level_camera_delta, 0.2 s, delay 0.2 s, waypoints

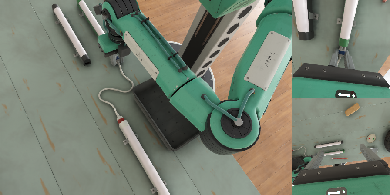R -291 327 581, 0 100 0, -53 0 85, 110. L 10 628 435, 1 100 0, 86 -1 52, 18. Camera 1464, 15 89 43, 99 -17 0

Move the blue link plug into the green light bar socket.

R500500499500500500500 L499499502496496498482
